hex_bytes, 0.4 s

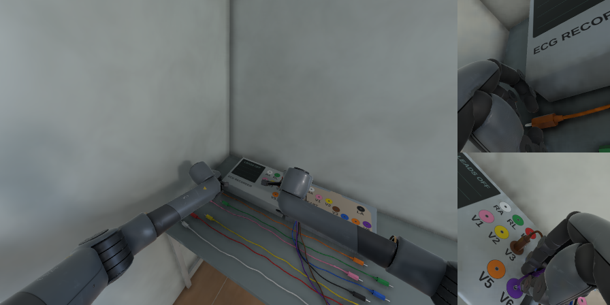R 222 569 497, 6 99 10, 33 -12 94, 2, tips 17 37 123, 24 55 125, 6 56 125, -13 42 57. L -60 656 584, 0 100 0, -18 0 -98, 8, tips 18 -29 108, 25 -63 109, 6 -44 75, -13 -40 67. Base. Camera 668, 0 61 80, 100 0 0

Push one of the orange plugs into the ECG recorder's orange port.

8047F188E800800800FFF80080080080080080080080080080080080080280786F800800800FEA7FF7BF80080083A7FF800800800800800800800800800
